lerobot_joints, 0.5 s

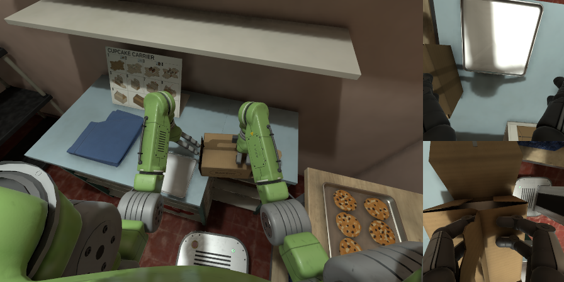R joints -18 -12 66 55 122 146 -42, 469 -68 90, -6 0 -100, -100 -3 6, 13, tips 19 -17 132, 18 12 124, -18 11 124, -18 -20 131. L joints 4 -22 72 64 118 150 22, 464 223 111, 0 0 -100, 5 100 0, 126, tips 18 101 127, 18 -102 129, -18 -102 129, -18 102 129. Torso joints 766. Base. Head 8 57. Camera 101 11 759, 54 8 -84, 14 -99 0
{"right_j1.pos": -17.8, "right_j2.pos": -12.1, "right_j3.pos": 66.0, "right_j4.pos": 54.9, "right_j5.pos": 122.5, "right_j6.pos": 146.2, "right_j7.pos": -42.4, "right_grip.pos": 10, "right_thumb_x.pos": 18.7, "right_thumb_y.pos": -16.8, "right_thumb_z.pos": 132.1, "right_index_x.pos": 18.4, "right_index_y.pos": 12.1, "right_index_z.pos": 124.2, "right_middle_x.pos": -18.4, "right_middle_y.pos": 10.6, "right_middle_z.pos": 123.6, "right_ring_x.pos": -18.4, "right_ring_y.pos": -19.7, "right_ring_z.pos": 130.7, "left_j1.pos": 3.8, "left_j2.pos": -21.7, "left_j3.pos": 71.6, "left_j4.pos": 63.6, "left_j5.pos": 118.4, "left_j6.pos": 150.0, "left_j7.pos": 21.7, "left_grip.pos": 100, "left_thumb_x.pos": 18.3, "left_thumb_y.pos": 100.9, "left_thumb_z.pos": 127.0, "left_index_x.pos": 18.4, "left_index_y.pos": -102.4, "left_index_z.pos": 128.6, "left_middle_x.pos": -18.4, "left_middle_y.pos": -102.0, "left_middle_z.pos": 128.8, "left_ring_x.pos": -18.4, "left_ring_y.pos": 102.3, "left_ring_z.pos": 128.6, "t1.pos": 765.5, "forward.pos": 0.0, "left.pos": 0.0, "turn_left.pos": 0.0, "pan.pos": 8.1, "tilt.pos": 57.0}

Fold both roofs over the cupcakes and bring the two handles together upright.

{"right_j1.pos": -17.7, "right_j2.pos": -12.1, "right_j3.pos": 66.0, "right_j4.pos": 54.8, "right_j5.pos": 122.4, "right_j6.pos": 146.2, "right_j7.pos": -42.6, "right_grip.pos": 0, "right_thumb_x.pos": 18.8, "right_thumb_y.pos": -10.4, "right_thumb_z.pos": 127.9, "right_index_x.pos": 18.4, "right_index_y.pos": 12.1, "right_index_z.pos": 127.6, "right_middle_x.pos": -18.4, "right_middle_y.pos": 9.3, "right_middle_z.pos": 128.0, "right_ring_x.pos": -18.4, "right_ring_y.pos": -13.2, "right_ring_z.pos": 127.6, "left_j1.pos": 3.8, "left_j2.pos": -21.7, "left_j3.pos": 71.6, "left_j4.pos": 63.5, "left_j5.pos": 118.3, "left_j6.pos": 150.0, "left_j7.pos": 21.7, "left_grip.pos": 100, "left_thumb_x.pos": 18.3, "left_thumb_y.pos": 100.3, "left_thumb_z.pos": 127.6, "left_index_x.pos": 18.4, "left_index_y.pos": -102.5, "left_index_z.pos": 128.8, "left_middle_x.pos": -18.4, "left_middle_y.pos": -102.5, "left_middle_z.pos": 129.0, "left_ring_x.pos": -18.4, "left_ring_y.pos": 102.4, "left_ring_z.pos": 128.6, "t1.pos": 765.2, "forward.pos": 0.0, "left.pos": 0.0, "turn_left.pos": 0.0, "pan.pos": 8.1, "tilt.pos": 57.0}
